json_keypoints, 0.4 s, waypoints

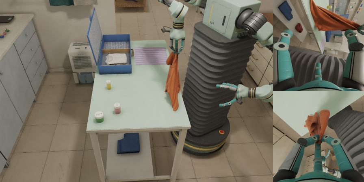R 451 64 1169, 0 5 -100, -100 -2 0, 0, tips 0 -4 147, 4 9 147, -10 3 149. L 266 319 975, 54 -77 -34, 58 5 81, 142, tips 0 83 146, 71 -41 147, -71 -41 146. Base. Camera 1160 982 1855, -33 -68 -66, -90 44 -1
{"right": {"points": [451.9, 58.6, 1289.1, 461.5, 64.5, 1169.2, 441.2, 64.1, 1169.3], "thumb": [0.0, -4.4, 147.1], "index": [3.5, 9.2, 146.7], "middle": [-9.7, 3.5, 148.8]}, "left": {"points": [200.8, 411.1, 1015.7, 312.9, 322.9, 1040.5, 218.9, 315.2, 908.7], "thumb": [0.0, 82.5, 146.3], "index": [71.1, -41.1, 146.5], "middle": [-70.9, -41.0, 146.4]}, "base": [0.0, 0.0, 0.000]}

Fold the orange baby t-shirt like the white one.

{"right": {"points": [424.9, 63.9, 1290.0, 458.4, 73.9, 1170.0, 389.4, 66.6, 1170.2], "thumb": [0.0, 27.1, 123.2], "index": [-29.5, -16.4, 110.2], "middle": [31.1, -17.8, 108.8]}, "left": {"points": [200.9, 411.0, 1015.7, 313.0, 322.8, 1040.5, 219.0, 315.1, 908.7], "thumb": [0.0, 82.4, 146.3], "index": [70.6, -41.1, 146.4], "middle": [-70.8, -41.0, 146.5]}, "base": [17.2, 25.2, -0.070]}
